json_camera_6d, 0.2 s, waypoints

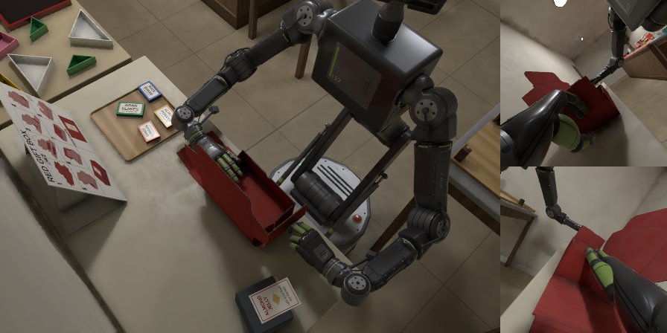R -77 20 1352, 38 77 51, 50 30 -82, 28, tips 49 106 74, 26 143 97, 4 153 102, -18 145 97, -41 121 86. L 133 198 1186, -48 -6 88, 45 84 30, 35, tips 15 -22 124, 24 -72 125, 6 -71 125, -10 -40 66, -21 -39 60. Base. Camera 1171, 5 -52 -85
{"right": {"position": [-0.077, 0.020, 1.352], "rotation": [0.780, -0.563, 0.273, 0.498, 0.295, -0.815], "gripper": 0.028, "thumb": [0.049, 0.106, 0.074], "index": [0.026, 0.143, 0.097], "middle": [0.004, 0.153, 0.102], "ring": [-0.018, 0.145, 0.097], "little": [-0.041, 0.121, 0.086]}, "left": {"position": [0.133, 0.198, 1.186], "rotation": [0.756, -0.536, 0.377, 0.447, 0.842, 0.302], "gripper": 0.035, "thumb": [0.015, -0.022, 0.124], "index": [0.024, -0.072, 0.125], "middle": [0.006, -0.071, 0.125], "ring": [-0.010, -0.040, 0.066], "little": [-0.021, -0.039, 0.060]}, "base": [0.000, 0.000, 0.000]}

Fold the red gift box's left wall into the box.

{"right": {"position": [-0.076, 0.026, 1.368], "rotation": [0.784, -0.581, 0.219, 0.472, 0.330, -0.817], "gripper": 0.029, "thumb": [0.051, 0.104, 0.077], "index": [0.026, 0.144, 0.097], "middle": [0.004, 0.153, 0.102], "ring": [-0.018, 0.144, 0.098], "little": [-0.045, 0.115, 0.091]}, "left": {"position": [0.114, 0.173, 1.187], "rotation": [0.755, -0.536, 0.377, 0.417, 0.837, 0.355], "gripper": 0.035, "thumb": [0.015, -0.022, 0.125], "index": [0.024, -0.072, 0.125], "middle": [0.007, -0.073, 0.125], "ring": [-0.010, -0.040, 0.066], "little": [-0.021, -0.039, 0.059]}, "base": [0.000, 0.001, 0.001]}
